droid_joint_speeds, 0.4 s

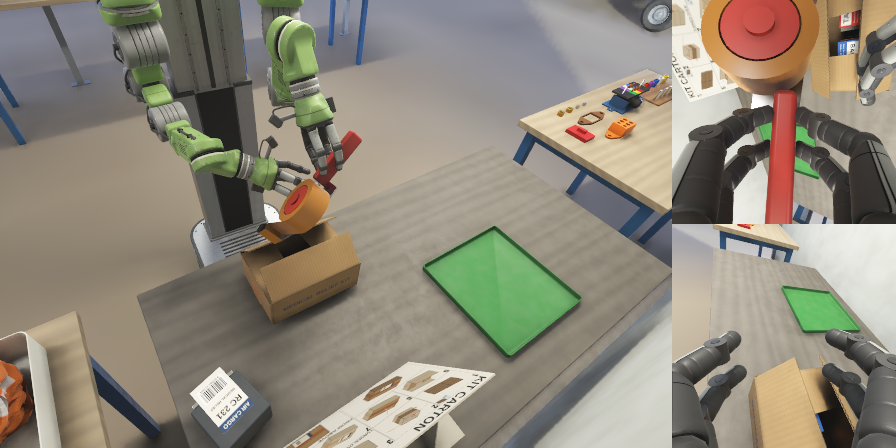R joints -6 -30 93 48 84 -90 37, 543 59 261, 33 86 -39, 93 -21 31, 76, tips 19 -46 146, 18 45 146, -18 45 146, -18 -46 147. L joints -21 29 73 38 41 -145 60, 645 57 396, 51 9 -85, -85 17 -50, 15, tips 18 16 146, 18 -16 146, -18 -16 146, -18 15 145. Torso joints 651. Base. Camera 1196 -275 910, -56 38 -73, 49 87 7

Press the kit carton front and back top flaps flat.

[0.09, 0.16, -0.23, -0.15, 0.15, 0.42, 0.01, 0.40, 0.000, 0.000, 0.000, 0.000, 0.000, 0.000, 0.000, 0.000, 0.000, 0.000, 0.000, 0.000, -0.64, 0.27, -0.71, 0.29, -1.06, 0.58, -1.14, 1.00, 0.000, 0.000, 0.000, 0.000, 0.000, 0.000, 0.000, 0.000, 0.000, 0.000, 0.000, 0.000, 0.000, 0.000, 0.000, 0.000]
